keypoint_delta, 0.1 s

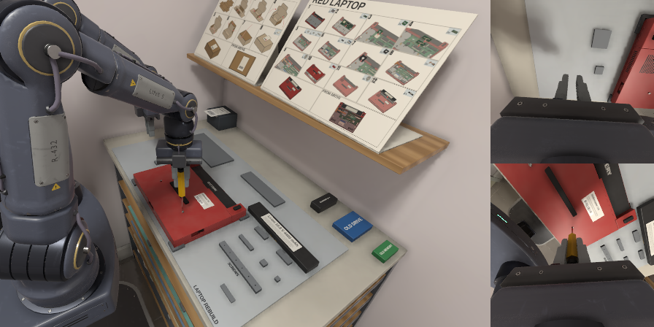R -130 466 584, 0 100 0, 99 0 14, 16. L -322 517 943, 0 100 0, 58 0 -81, 15. Base. Camera 620, 5 55 83, 100 -10 0

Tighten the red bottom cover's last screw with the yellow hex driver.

R499500499521500493480500509 L500500500500500500500500500 B500500500
